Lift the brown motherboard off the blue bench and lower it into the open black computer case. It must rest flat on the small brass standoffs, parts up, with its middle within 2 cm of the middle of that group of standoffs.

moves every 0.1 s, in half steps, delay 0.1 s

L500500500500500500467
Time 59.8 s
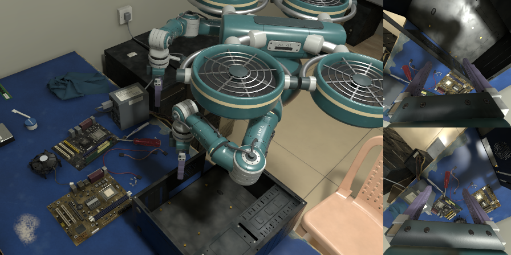C545 R484707492500600500499500400080e507659541 L507721425500600500498500400080e546668386

L484500499498496503500
L462500498493488507500
L433502494489480514500
L414502492484474518500
L402504491484472523500
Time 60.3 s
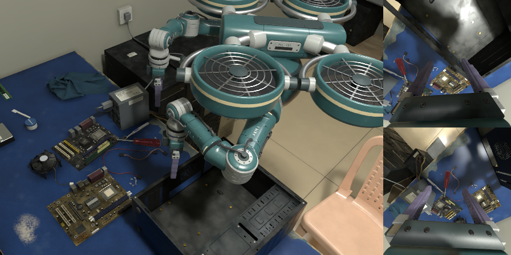C545 R484707492500600500499500400080e507659541 L496721424494600493510494401065e539671389

L396506493483470525500
L395510492483470527500
L398512491485470528500
L398516491487470529500
L398518491488470530500
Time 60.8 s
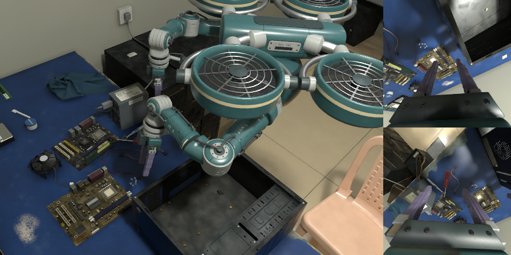C545 R484707492500600500499500400080e507659541 L472724422478595478535486407047e526675399

L399524492488472530500
L400528490489472533500
L404534492489474533500e468518548
L406540492491474534500
L415542493492476532500
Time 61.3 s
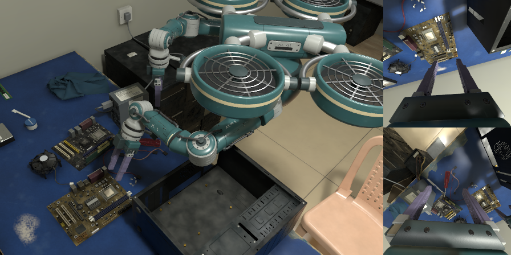C545 R484706492500600500499500400080e507659541 L451730420464586464556490418047e519679408

L424546493495478532500
L438544495496484526500
L453542497497490520500
L466532498497494512500
L479524499
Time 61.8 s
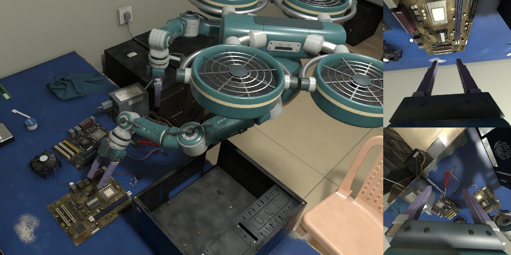C545 R484706492500600500499500400080e507659541 L436740419454576455569499428047e514685422

L488514500
hold
hold
hold
R500502500
R500512500e500512500 L500510500e498508499
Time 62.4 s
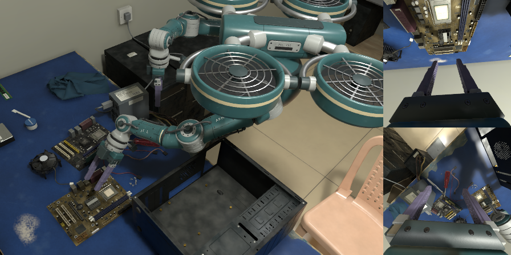C545 R484707492500600500499500400080e507659541 L434743419453575454569500428047e513686426

R500528500e500528500 L500528500e498526499
R500546500e500544500 L500546500e500544500
R500554500e500552500 L500556500e501552503
R500556500e499554502 L500556500e500552504
R500550500e500550500 L500550500e499548502
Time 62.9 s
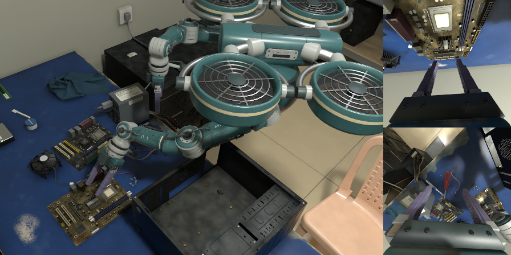C545 R484715492500600500499500400080e507666541 L434751419453575454569500428047e513693426

R500536500e500540500 L500536500e500542496
R500518500 Le499524494
L498504499
hold
hold
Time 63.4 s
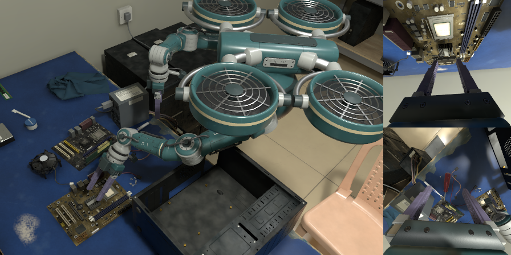C545 R484721492500600500499500400080e507674541 L434757419453575454569500428047e512700426

L502502501
hold
L500508500
L498518499
L497530501
L497536501
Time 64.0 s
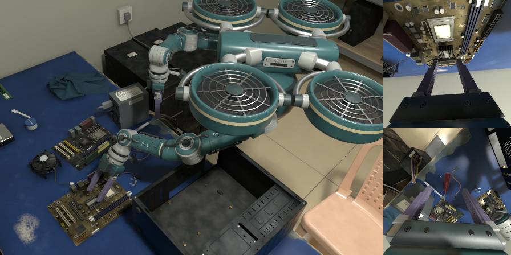C545 R484721492500600500499500400080e507674541 L434759419453575454569500428047e512701427

L496536500502502501500
L495532497
L496526495
L498520496500500500500
L498514499
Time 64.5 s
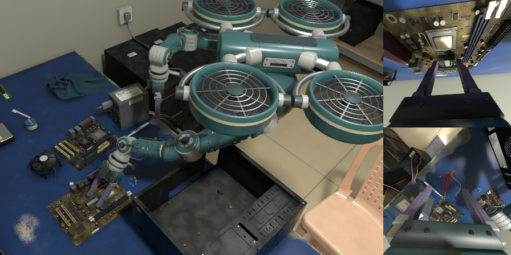C545 R484721492500600500499500400080e507674541 L433767418452576455569500428047e512703432

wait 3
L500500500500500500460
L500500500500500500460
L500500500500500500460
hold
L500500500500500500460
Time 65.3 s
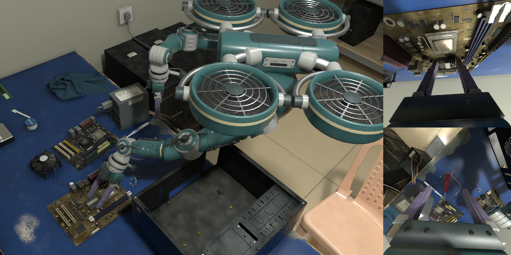C545 R484721492500600500499500400080e507674541 L433768418452576455569500428043e512704434

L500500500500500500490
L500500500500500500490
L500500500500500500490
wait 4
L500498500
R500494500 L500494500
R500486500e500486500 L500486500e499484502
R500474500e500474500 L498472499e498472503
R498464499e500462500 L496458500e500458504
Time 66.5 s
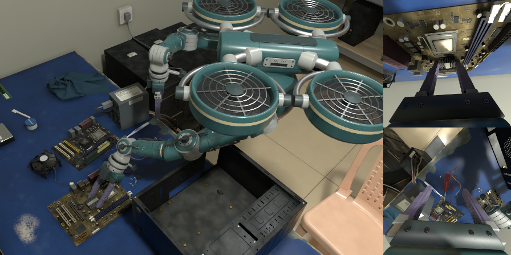C545 R485720492500600500499500400080e507671541 L433767418453576455569500428040e512701434

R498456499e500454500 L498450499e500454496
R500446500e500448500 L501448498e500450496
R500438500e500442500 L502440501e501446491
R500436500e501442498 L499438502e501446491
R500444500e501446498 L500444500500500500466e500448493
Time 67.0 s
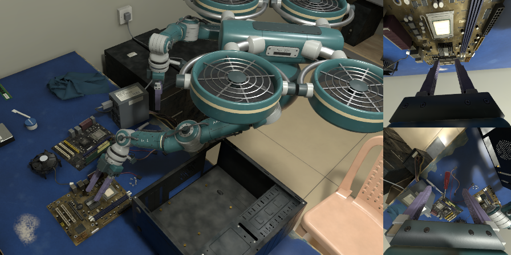C545 R484709492500600500499500400080e507662541 L433756418452576455569500428034e512692433

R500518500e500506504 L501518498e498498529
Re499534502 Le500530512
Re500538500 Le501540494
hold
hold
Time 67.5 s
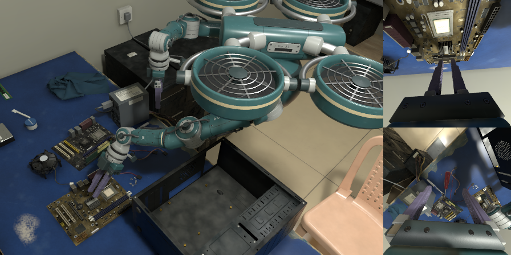C545 R484708492500600500499500400080e507661541 L433755418452575455569500428009e512691432

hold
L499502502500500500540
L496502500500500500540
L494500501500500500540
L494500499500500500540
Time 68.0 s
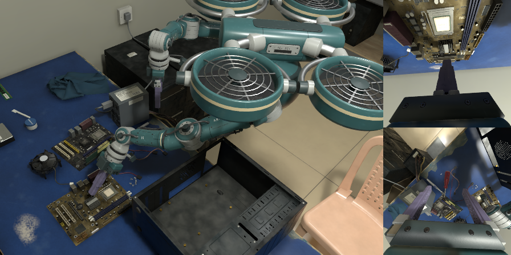C545 R484708492500600500499500400080e507661540 L432755418452576455569500428002e512691434

L496500500500500500540
L498500499500500500532
hold
hold
hold
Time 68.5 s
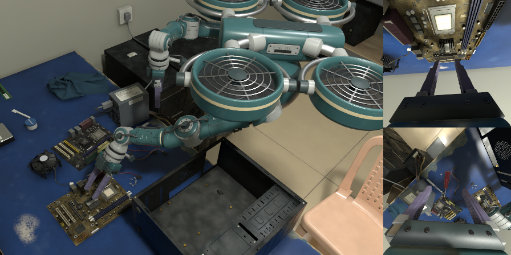C545 R484708492500600500499500400080e507661540 L432755418452576455569500428047e511691435

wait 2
R500504500 L500504500
R500518500e500518500 L500518500e500518496
R500536500e500536500 L502536501e501538494
R500548500e500550500 L500548500e500550496
R500546500e500548500 L499548502e499548497
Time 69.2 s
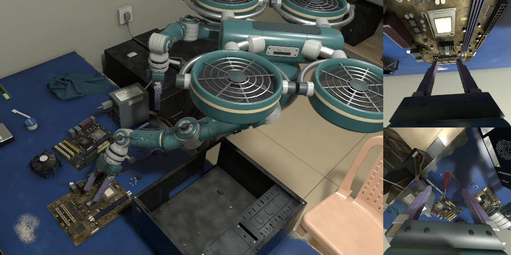C545 R484712492500600500499500400080e507664541 L432758418452575455569500428047e512694435

R500536500e500538500 L497536501e499538497
R500520500 L500520500e502522497
Le502506501
hold
hold
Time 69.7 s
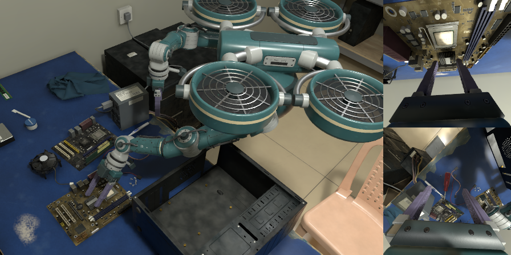C545 R484718492500600500499500400080e507671540 L432765418452575455569500428047e512701435

hold
hold
L504506500
L506512501500502500500
L506516501
L502512501
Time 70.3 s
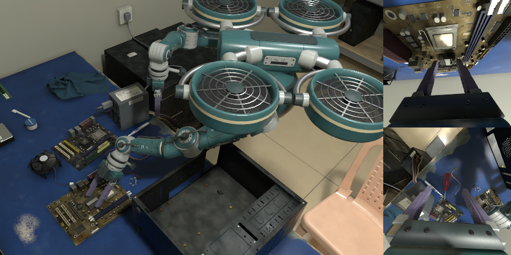C545 R484719492500600500499500400080e507671541 L432766418452576455569500427047e512702434

hold
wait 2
L500500500500500500460
L500500500500500500460
L500500500500500500460
hold
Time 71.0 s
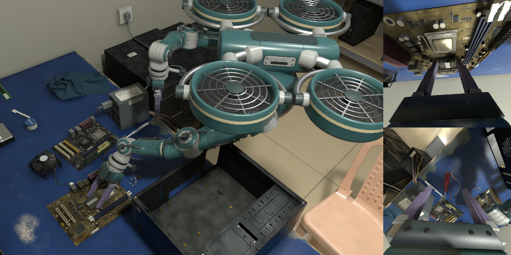C545 R484719492500600500499500400080e507671541 L433768418452575455568500427047e512703435

L500500500500500500460
L500500500500500500490
L500500500500500500490
L500500500500500500490
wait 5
R500498500 L500498500
R500490500e500492500 L500492500e501490503
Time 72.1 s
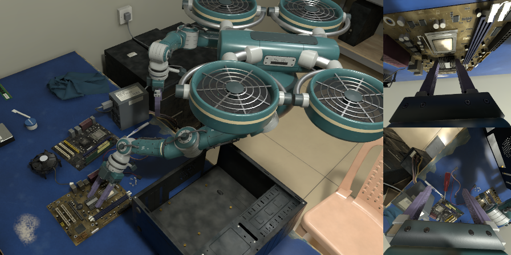C545 R484719492500600500499500400080e507671540 L433768418452575455569500427040e512703435

R500480500e500480500 L498480499e500478504
R500468500e500468500 L498466499e500464504
R500460500e500460500 L497454501e500456500
R500450500e500450500 L498444499e501450491
R498440499e501444498 L498436499e501448484
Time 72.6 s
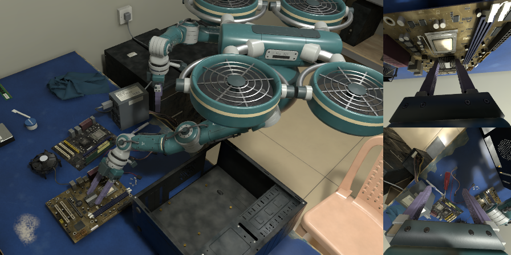C545 R485711492500600500499500400080e507664541 L433760418452576455568500427040e512695435

R498438499e501444498 L498434499e502448482
R498444499e501448498 L497442501e501450491
R500452500e500452500 L498448499e499452497
R500454500e500452500 L497450501e499452497
R500454500e500454500 L499450502e499454497
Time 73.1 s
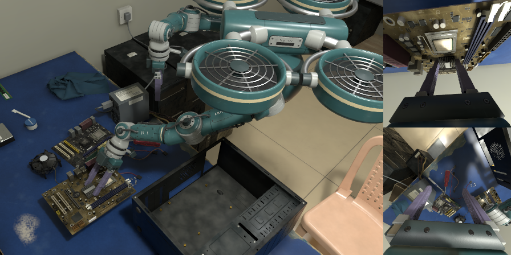C545 R484699492500600500499500400080e507654540 L433748418452576455569500427040e512685433

R498456499e499456502 L498454499e500454500
R498454499e500454500 L498452499e500454500
R500456500e500454500 L498452499e500454500
R500452500e500452500 L499448502e501452498
R500452500e500452500 L500450500e500450500
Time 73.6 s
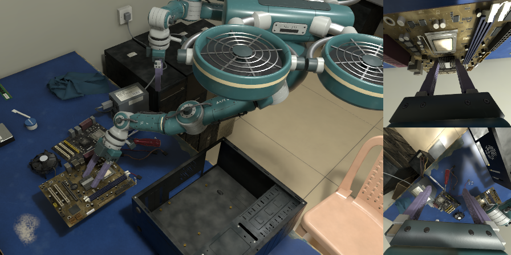C545 R484687492500600500499500400080e507640540 L433736418452576455569500427040e512672433

R498450499e500450500 L499450502e499448502
R498446499e500448500 L497446501e498448499
R498452499e500452500 L497448501e500452500
R500452500e500452500 L498450499e501452498
R500452500e499452502 L500450500e500452500
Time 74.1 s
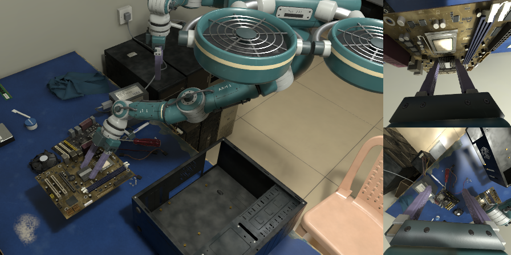C545 R484675492500600500499500400080e507629540 L433724418452576455568500427040e512660434

R500450500e499450502 L498448499e501450498
R500450500e500450500 L498448499e499450497
R500452500e500452500 L500450500e498452499
R498456499e499454502 L497454501e500452504
R498466499e499460502 L499462502e499456513
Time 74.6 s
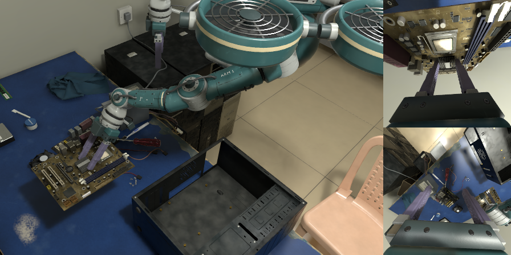C545 R484664492500600500499500400080e507619540 L433714418452576455569500427040e512650433

R500476500e499472502 L500474500e496468514
R500486500e499484502 L500484500e499484506
Le498496499
hold
hold
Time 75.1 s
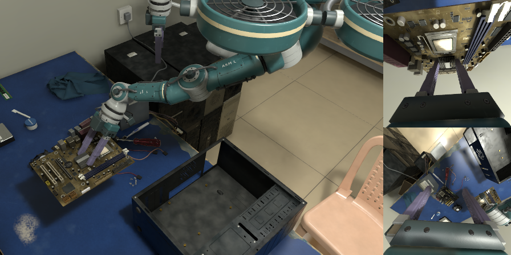C545 R484660492500600500499500400080e507613541 L433710418452576455569500427040e512644435

hold
L515498498
L535498493
L561500488
L578500487
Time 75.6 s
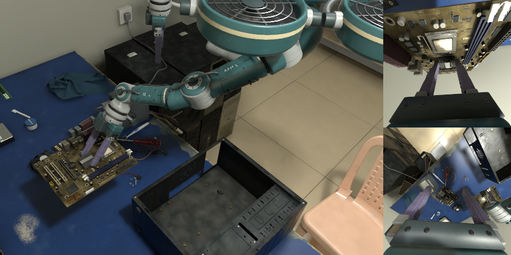C545 R484660492500600500499500400080e507613540 L437710418452575455568500427040e514645429

L597502484
L610504481500500500500e561502408
L620504480
L626506479
L626506479500500500500
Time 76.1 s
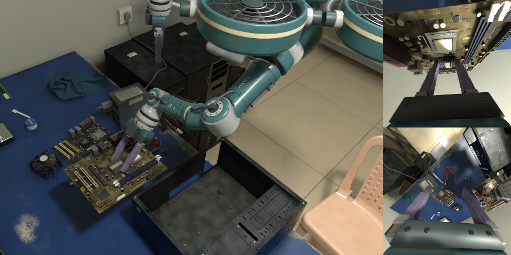C545 R484660492500600500499500400080e507613541 L464711414451575456568501427040e531647404

L626506479
L627504480
L625504480498500499500e561476455
L626504479e557472460
L625506480
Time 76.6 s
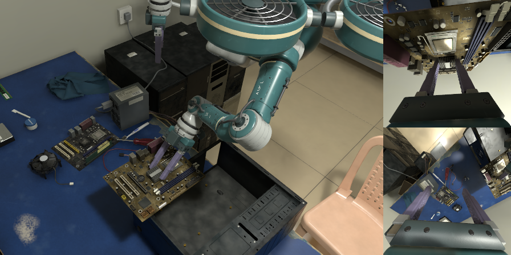C545 R484660492500600500499500400080e507613540 L491712410451575456567500426040e544644393

L623506479
L619510482
L607516483
L590530487
L564548492
